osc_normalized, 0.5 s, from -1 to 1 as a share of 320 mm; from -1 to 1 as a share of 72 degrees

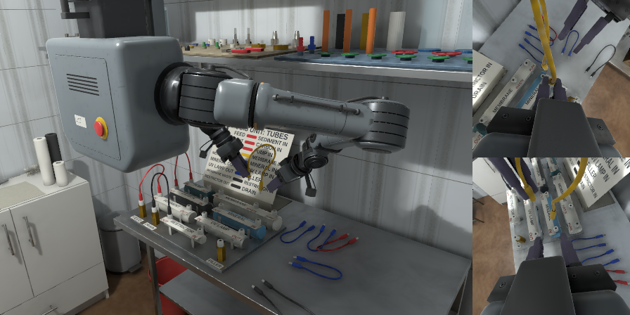R 444 -116 1096, 6 71 -71, 99 -11 -2, 36. L 425 -2 1120, 25 -51 -82, -90 -43 0, 12. Base. Camera -456 -777 1615, 69 64 -35, 67 -74 -3

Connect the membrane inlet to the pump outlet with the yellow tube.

[0.035, 0.160, -0.036, -0.136, 0.156, -0.255, 0.22, 0.000, 0.000, 0.000, 0.000, 0.000, 0.000, 0.99, 0.000, 0.000, 0.000]
